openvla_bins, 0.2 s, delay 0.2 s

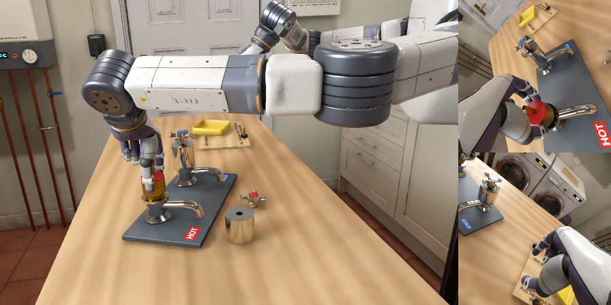R 35 -155 970, 4 94 35, -99 8 -10, 25, tips 15 19 124, 15 75 126, 7 44 74, -10 40 66, -21 40 59. L -143 49 666, 4 94 34, 5 34 -94, 39, tips 15 -17 125, 24 -72 125, 6 -70 126, -10 -41 66, -21 -39 59. Base. Camera 368, -4 -94 -35

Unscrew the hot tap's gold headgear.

128 128 128 128 128 128 68 128 128 128 128 128 128 128 128 128 128 128 128 128 128 128 128 128 128 125 69 106 53 129 120 125 127 132 126 127 133 126 128 128 127 129 129 127 128 128 128
